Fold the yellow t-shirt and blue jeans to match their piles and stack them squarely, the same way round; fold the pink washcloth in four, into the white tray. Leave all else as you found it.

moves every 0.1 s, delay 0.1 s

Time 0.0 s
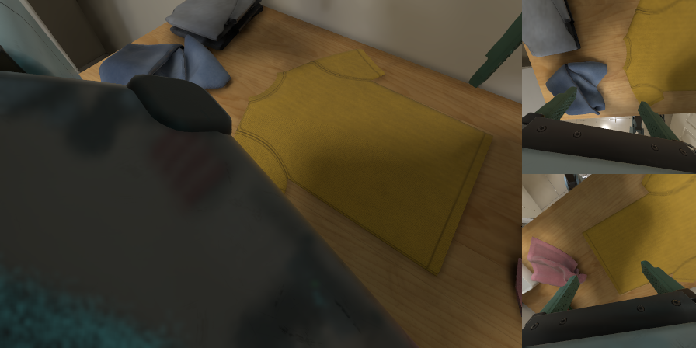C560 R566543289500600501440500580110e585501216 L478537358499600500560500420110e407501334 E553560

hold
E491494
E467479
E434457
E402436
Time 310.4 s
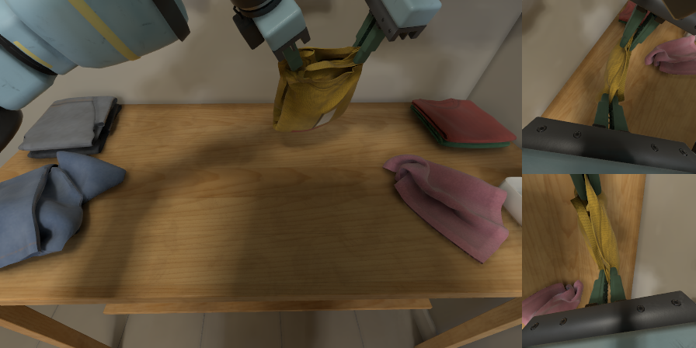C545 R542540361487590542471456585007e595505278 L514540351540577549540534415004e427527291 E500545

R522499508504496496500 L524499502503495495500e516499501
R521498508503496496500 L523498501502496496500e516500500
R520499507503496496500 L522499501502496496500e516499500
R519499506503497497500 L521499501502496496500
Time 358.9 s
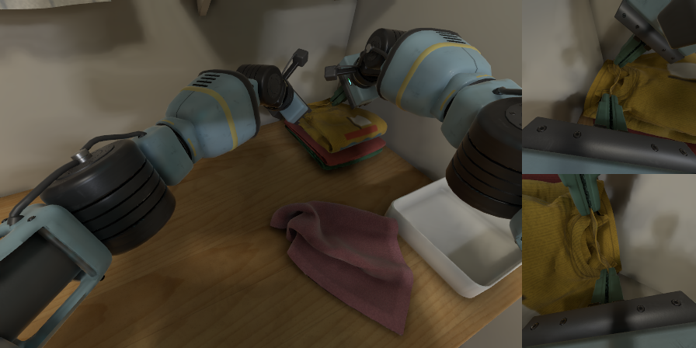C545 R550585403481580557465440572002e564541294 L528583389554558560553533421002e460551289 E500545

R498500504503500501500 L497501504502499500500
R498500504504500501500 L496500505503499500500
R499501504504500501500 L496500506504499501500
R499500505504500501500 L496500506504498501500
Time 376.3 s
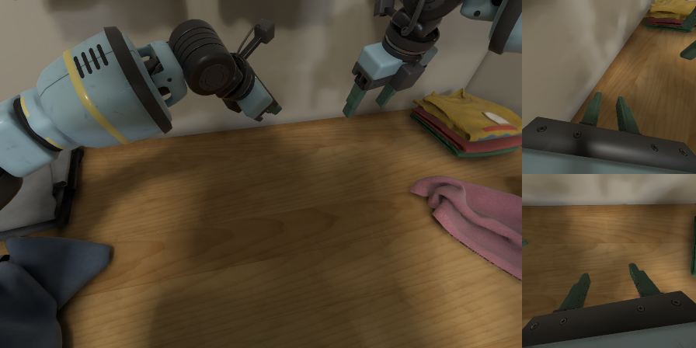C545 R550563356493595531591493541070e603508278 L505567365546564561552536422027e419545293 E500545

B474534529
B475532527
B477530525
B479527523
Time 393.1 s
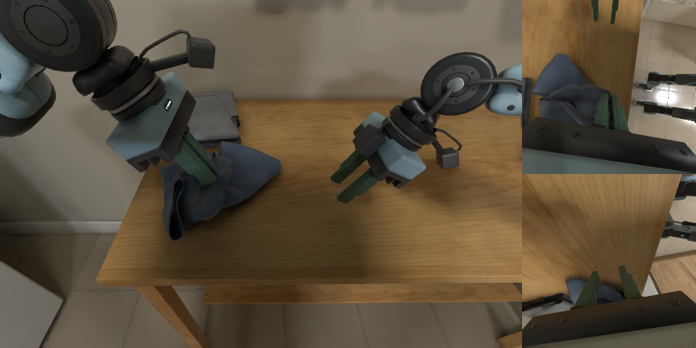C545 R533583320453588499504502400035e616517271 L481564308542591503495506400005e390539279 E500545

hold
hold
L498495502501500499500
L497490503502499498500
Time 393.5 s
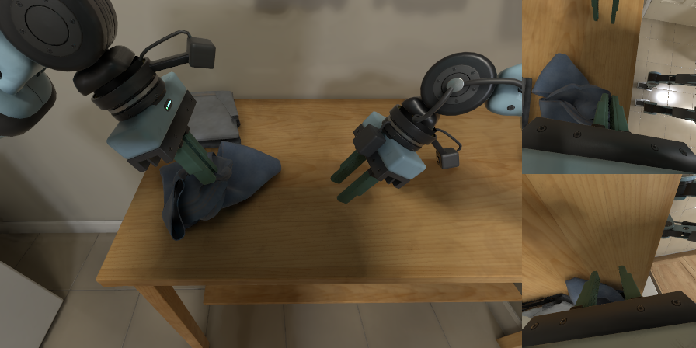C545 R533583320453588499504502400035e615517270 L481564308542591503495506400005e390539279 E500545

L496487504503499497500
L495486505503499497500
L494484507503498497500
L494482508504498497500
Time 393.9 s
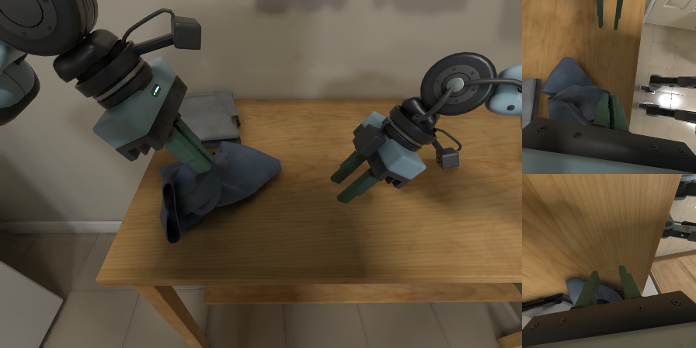C545 R533583320453588499504502400035e615517270 L479559309545589507497510401005e388538277 E500545

L495481508504499497500
L495480508504498497500
L495479509504498497500
L496478510505498496500
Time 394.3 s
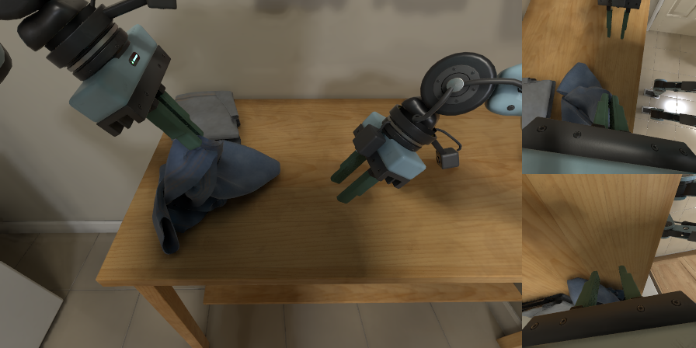C545 R533583320453588499504502400035e615517270 L477551313549586513500515401005e387536276 E500545

L498478510505498496500e499490498
L499477511505498496500
L500476512505498496500
L500477512505498496500
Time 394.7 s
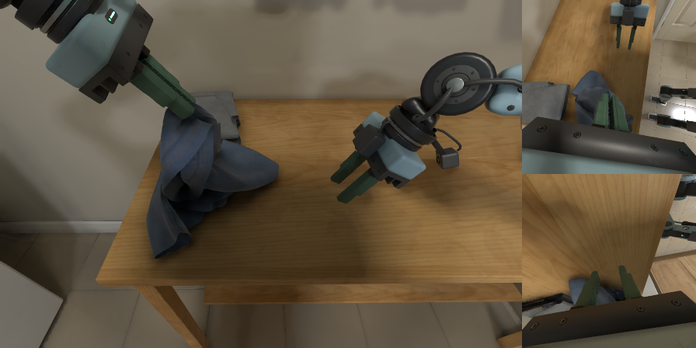C545 R533583320453588499504502400035e615517271 L476541318553582521504522403005e386533275 E500545

L500477512505498496500
L500477513505498496500
L500478513505498497500
L500478513505498497500
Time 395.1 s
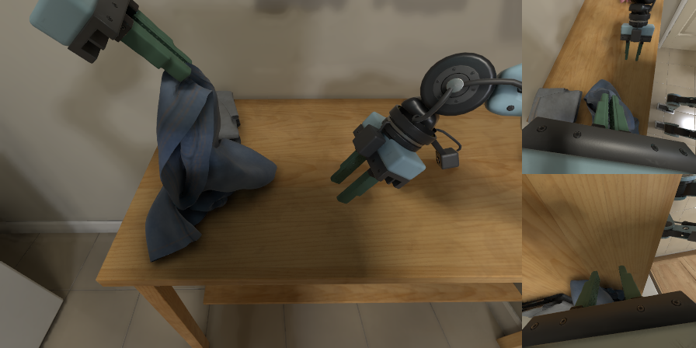C545 R533583320453588499504502400035e615517271 L476531323557577528508529405005e387530276 E500545

L500479512504498496500
L499481511504499496500
L499482511504499497500e501492499
L500483511504498498500
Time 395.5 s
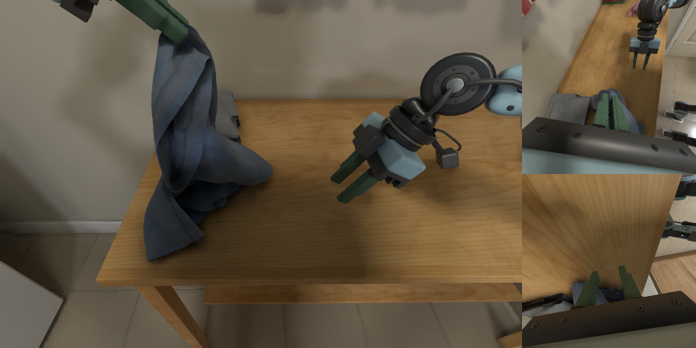C545 R533583320453588499504502400035e615517271 L476522329560572534512534407005e389528277 E500545

L501485509503499498500
L500489507502499498500
L499493504502499498500
hold
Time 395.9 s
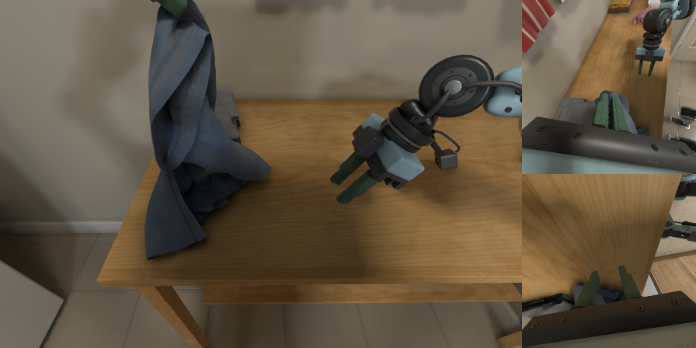C545 R533583320453588499504502400035e615518271 L476516333562569538514538408005e391525277 E500545

hold
hold
hold
hold
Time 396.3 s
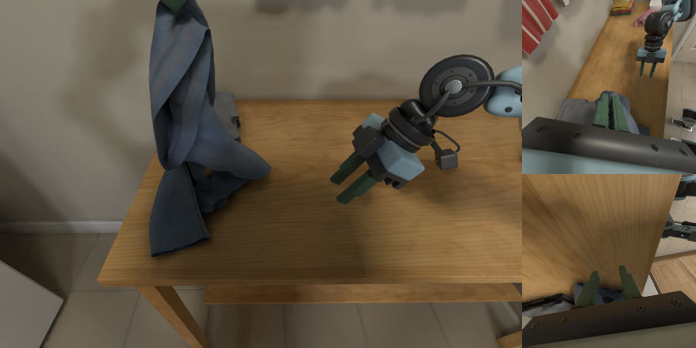C545 R533583320453588499504502400035e615518271 L476516333562568539515538409005e391525277 E500545

hold
hold
hold
hold
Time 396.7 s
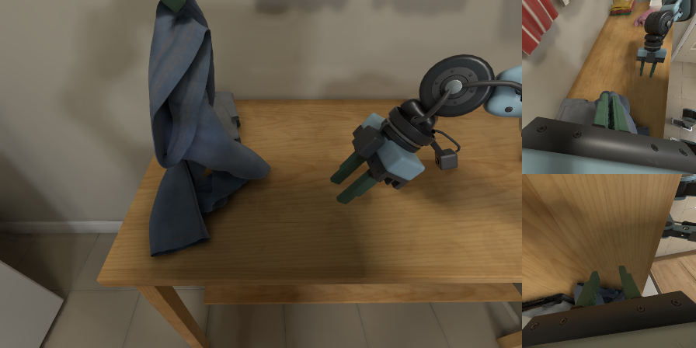C545 R533583320453588499504502400035e615518271 L476516333562568539515538409005e391525277 E500545

hold
hold
hold
hold
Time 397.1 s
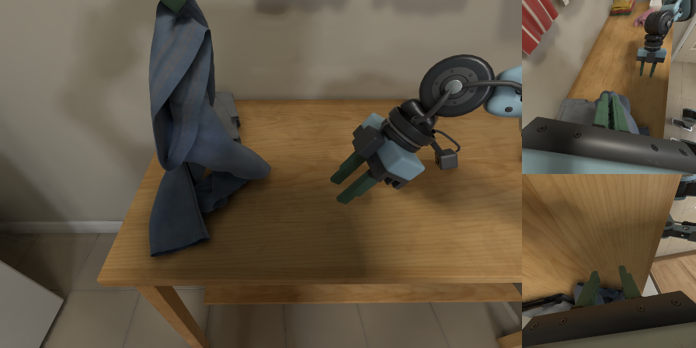C545 R533583320453588499504502400035e615518271 L476516333562568539515538409005e390525277 E500545

hold
hold
hold
hold
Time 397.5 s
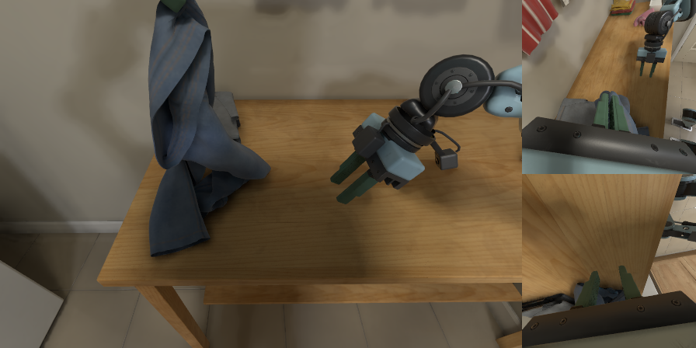C545 R533583320453588499504502400035e615518271 L476516333562568539515538409005e390525277 E500545

hold
hold
hold
hold
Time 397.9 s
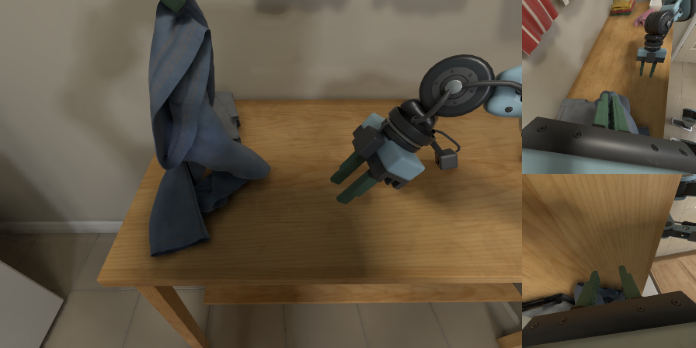C545 R533583320453588499504502400035e615518271 L476516333562568539515538409005e390525277 E500545

hold
R500498499503497499500 L504498502
R500496498507493498504 L508497503
R500494497509490498500 L510496504
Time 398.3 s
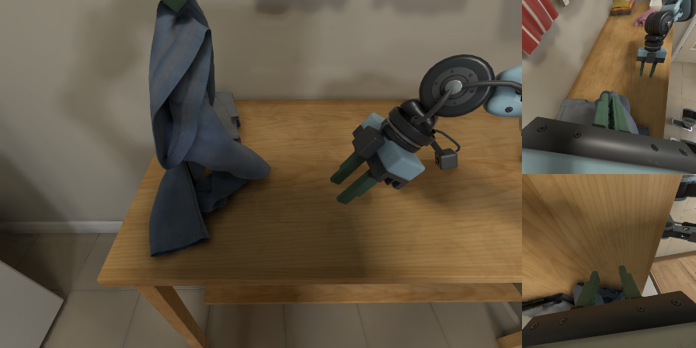C545 R533583320453588500506503400035e616517271 L476516334562568539515538409005e391525277 E500545

R500493497510489498504 L511496504501500499500
R499492496511488498500 L511496505
R499492497512488497500e505500495 L512495505501500499500
R500494498510489497500 L511495504
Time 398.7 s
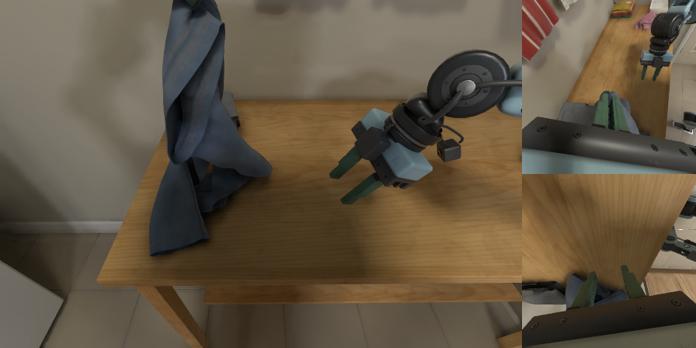C545 R533580318456589506523518404043e617516269 L481514336563567539515539409005e395524280 E500545

R500495498508491498504 L509497503
R499495498507493499500 L507497503
R499496498507493499500 L506497503501500499500
R499495499507492498500e502503499 L507497503
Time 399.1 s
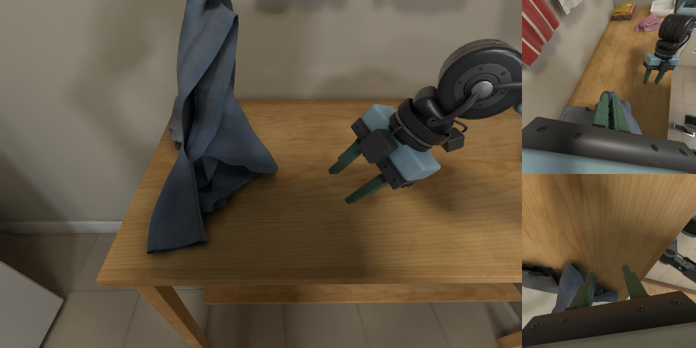C545 R533577317457590512537530412047e618515267 L485512337563567540516539409005e399522281 E500545

R499495499507492498504e504507499 L508498503
R499495498507492498500e505506498 L508497503
R499495498508492498500e504502497 L508496503500500499500
R498495499508492498500e503499497 L508496503
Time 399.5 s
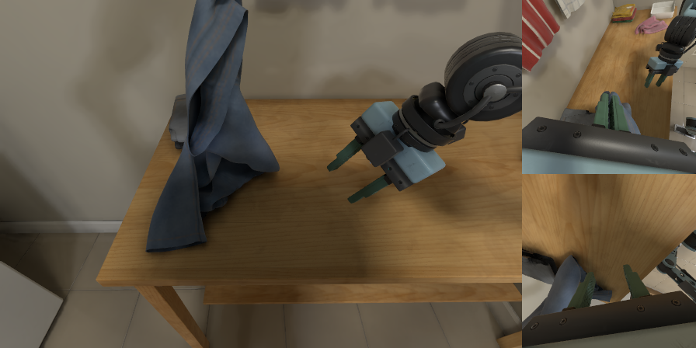C545 R533575317458589517548538421051e620517266 L488511339564566540516539409005e402521282 E500545

R498495499508492499505e501497497 L508497503501500499500
R499494499508492499500e501498497 L508497504
R499494499508491498500 L509497504
R499494499508491498500 L509497503
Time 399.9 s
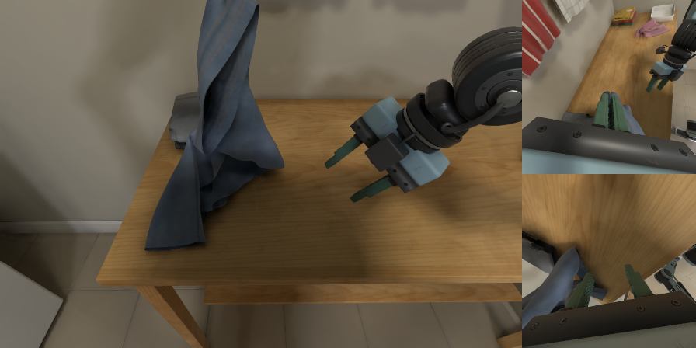C545 R532572316458588523558546432056e621516265 L492510340564565540516540410005e405520284 E500545

R499495500508492498504 L508497503501500499500
R498495500508492498500 L508497503
R498494500508491498500 L508497503
R498494499508491496500e501502500 L509497504500499499500
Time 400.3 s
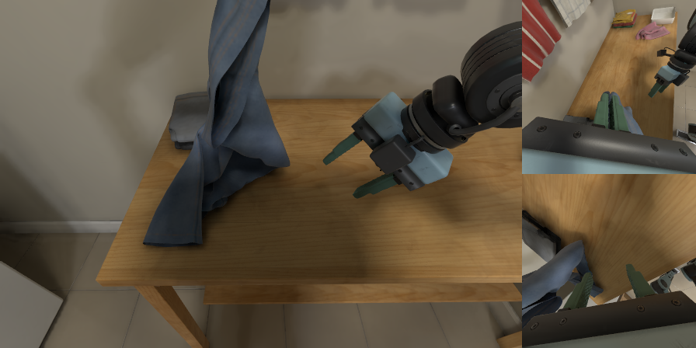C545 R531570316457586528567551447060e622516264 L496509342565564540516540410005e408519285 E500545

R498494500509492494505e500503502 L509496504
R498495500509492493500e499500502 L508496503501500499500
R498495500510492493500 L508496503
R497494500510492493500 L508497504
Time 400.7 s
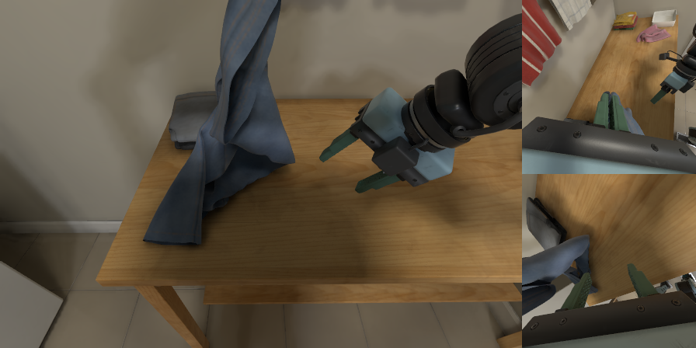C545 R530567316460585534577551463065e622517264 L500507343565564541517540410005e412518286 E500545

R496494500509492493504e497498503 L509497503
R496494500509492494500 L509497503501500499500
R497495500509492494500 L508496504
R497494501509492493500 L508497503
